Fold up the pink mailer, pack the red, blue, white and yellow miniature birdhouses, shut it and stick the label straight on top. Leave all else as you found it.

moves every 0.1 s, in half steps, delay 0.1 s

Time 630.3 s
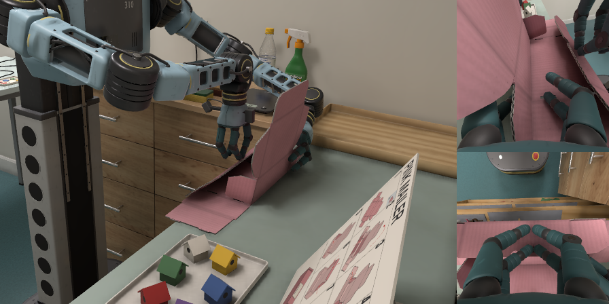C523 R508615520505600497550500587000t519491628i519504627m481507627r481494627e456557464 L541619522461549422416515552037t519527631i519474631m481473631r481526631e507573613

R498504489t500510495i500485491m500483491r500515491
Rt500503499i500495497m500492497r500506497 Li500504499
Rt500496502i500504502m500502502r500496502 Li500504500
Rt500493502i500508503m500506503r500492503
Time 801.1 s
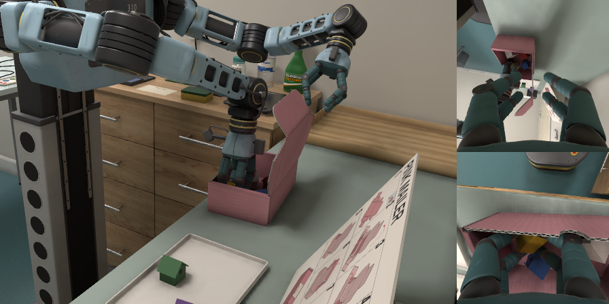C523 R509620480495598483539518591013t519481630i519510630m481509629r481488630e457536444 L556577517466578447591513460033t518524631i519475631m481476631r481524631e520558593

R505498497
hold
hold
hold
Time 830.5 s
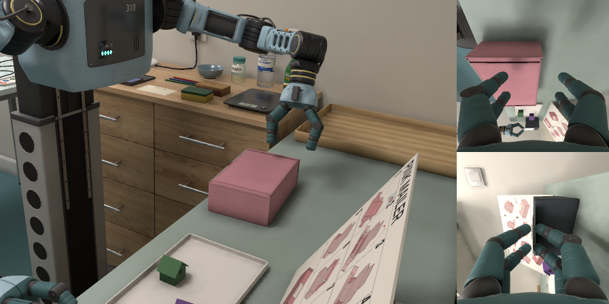C523 R457608357590500457500600500002t518491631i519510631m481507631r481491631e373549415 L541597501488593465592497460076t518547631i519454631m481454631r481546631e522553593

Rt500504500i500495500m500499499r500499500
Rt500502499i500496498m500494497r500504498
Rt500505497i500492495m500488494r500509495
Rt500507495i500488493m500485492r500514493
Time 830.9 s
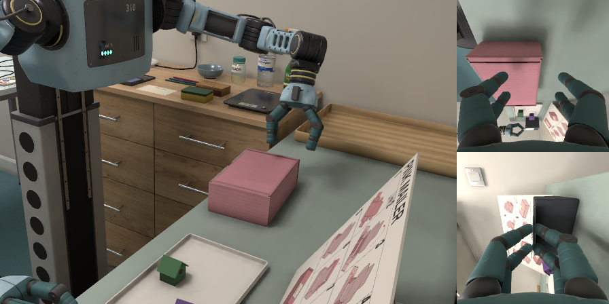C523 R457608357590500457500600500000t518493632i519507632m481506632r481491631e373549415 L541597501488593465592497460076t518547631i519454631m481454631r481546631e522553592

Rt500507496i500489494m500487493r500513494
R496490505i500490495 Lt500494500i500505500m500505500r500495500
R492478506m500488494
R485462510 Lt500494500m500505500r500495500
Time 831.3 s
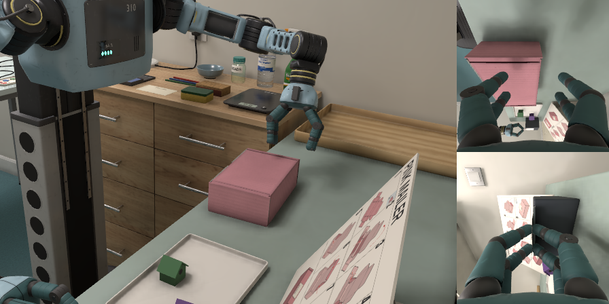C523 R457608357590500457500600500000t518494630i519506630m481505631r481493630e373548415 L541597501488593465592497460075t518546631i519455631m481454631r481546631e522553593

R476450514 Lt500494500i500505500m500505500r500495500
R480442528 Lt500496500i500505500m500505500r500495500
R489442548501500502500 Lt500496500i500506500m500506500r500494500
R509454574 Lt500488499i500518498m500519498r500482498
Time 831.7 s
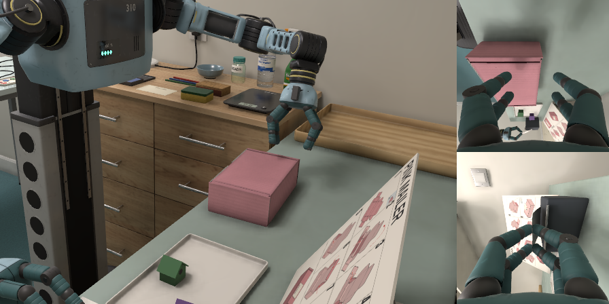C523 R454601359590500456500600500000t518494630i519506630m481505631r481493630e368542416 L540597501488593465592497460061t518538631i519460631m481460631r481540631e522553593

R529470596502498506500 Lt500500501i500501500m500501500r500499500
R545484610502498506500 Lt500502500
R554492616502498506500
R556496616502498506500
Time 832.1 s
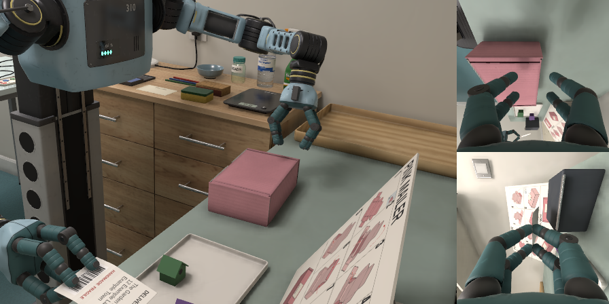C523 R457596372590503456497600501000t518494630i519506630m481505631r481493630e364535418 L541597501488593465592497460051t518534631i519467631m481467631r481533631e522553592

R556496616503498508500 Lt500501500
R556496616503498508500
R555494617504498507500
R555494617504498507500
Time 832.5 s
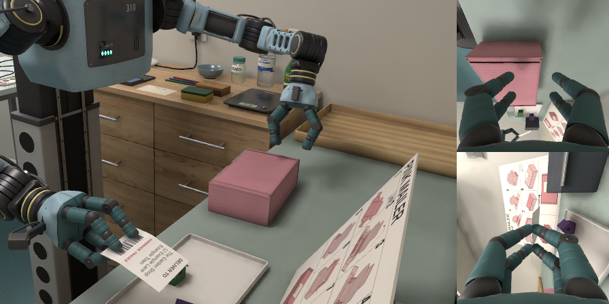C523 R466595391589508456493600503000t518494630i519506630m481505631r481493630e364536418 L541597501488593465592497460057t518537631i519463631m481463631r481537631e522553592

R555496617504498507500
R555496617503498508500
R556496616503498508500
R555494617503498508500e556560487
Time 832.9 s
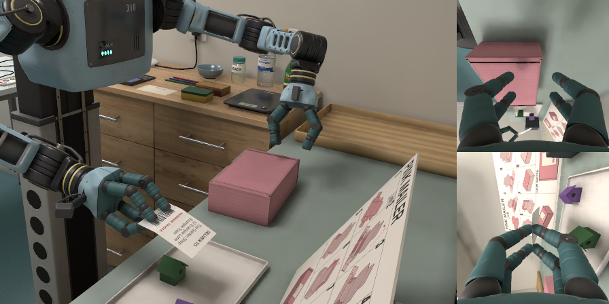C523 R476595410589512457489599505000t518494630i519506630m481505631r481493630e368542416 L541597501488593465592497460057t518537631i519463631m481463631r481537631e522553592

R555494617503498508500e569564488
R555494617503496508500
R554496616504496509500
R554494616506498508500
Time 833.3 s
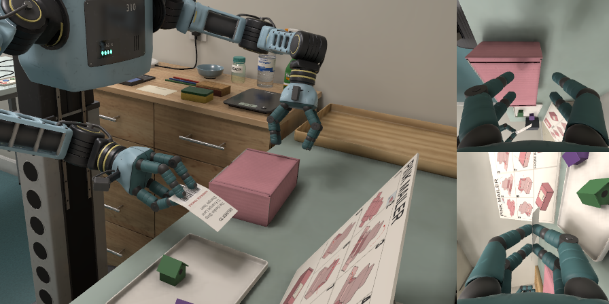C523 R485594430589517457484599507000t518494630i519506630m481505631r481493630e379552414 L541597501488593465592497460057t518537631i519463631m481463631r481537631e522553592

R554494616506498508500
R552492617504498509500
R552494617504498509500e614572537
R552492617505498511500
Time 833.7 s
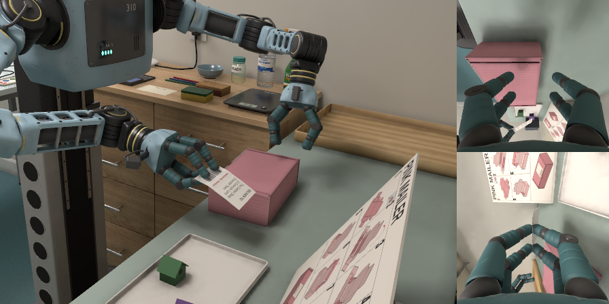C523 R494594448588523459479597509000t518494630i519506630m481505631r481493630e395566417 L541597501488593465592497460057t518537631i519463631m481463631r481537631e522553592

R552492617505498511500
R552492617505498511500
R551492615505498511500
R551492615507498510500
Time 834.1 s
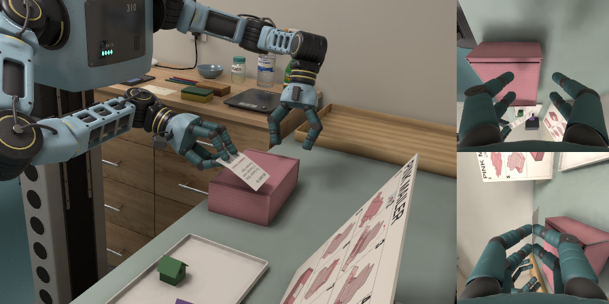C523 R503593468587529460473596512000t518494630i519506630m481505631r481493630e414576426 L541597501488593465592497460057t518537631i519463631m481463631r481537631e522553593

R551492615508498512500
R541492597507498510500
R524494561
hold
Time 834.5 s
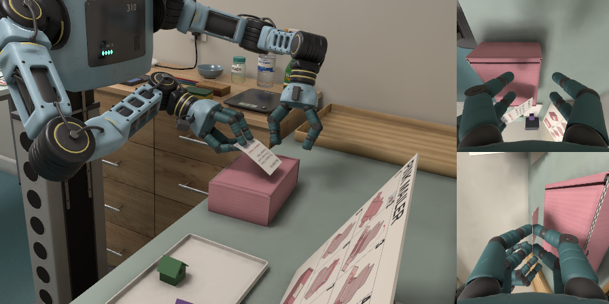C523 R512592487585536462467593515000t518494630i519506630m481505631r481493630e430583441 L541598501488593464592497460057t518537631i519463631m481463631r481537631e522553593

R501498504
hold
hold
hold
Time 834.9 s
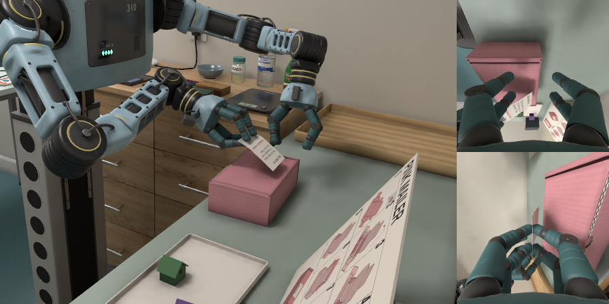C523 R513592490585538462466593515000t518494630i519506630m481505631r481493630e433583443 L541597501488593464592497460057t518537631i519463631m481463631r481537631e522553593

hold
R496500498
hold
hold
